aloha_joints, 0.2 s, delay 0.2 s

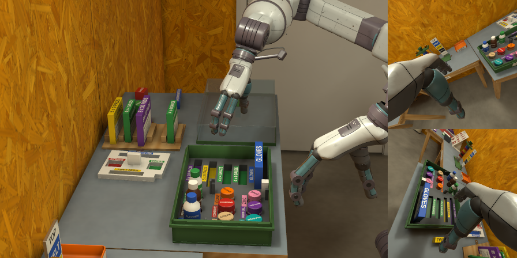R joints 144 53 -98 120 90 -54 10, 681 -81 162, 11 -5 -99, 53 85 1, 119, tips 21 -22 148, 30 136 151, 6 137 151. L joints 139 97 -71 124 89 -84 27, 543 500 273, 0 0 -100, -100 0 0, 119, tips 21 14 152, 30 -130 154, 6 -130 154. Torso joints 275. Base. Camera 847 1505 913, -3 -90 -44, -100 5 -2
[2.424, 1.691, -1.240, 2.158, 1.560, -1.464, 0.476, 1.00, 0.021, 0.014, 0.152, 0.030, -0.130, 0.154, 0.006, -0.130, 0.154, 2.512, 0.920, -1.705, 2.089, 1.565, -0.940, 0.173, 1.00, 0.021, -0.022, 0.148, 0.030, 0.136, 0.151, 0.006, 0.137, 0.151, 0.275, 0.000, 0.000, 0.000]

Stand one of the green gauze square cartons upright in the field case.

[2.425, 1.690, -1.238, 2.158, 1.561, -1.467, 0.477, 1.00, 0.021, 0.014, 0.152, 0.030, -0.130, 0.154, 0.006, -0.130, 0.154, 2.551, 0.958, -1.733, 2.026, 1.475, -1.007, 0.401, 0.96, 0.021, -0.013, 0.152, 0.029, 0.118, 0.155, 0.006, 0.120, 0.155, 0.274, 0.000, 0.000, 0.000]
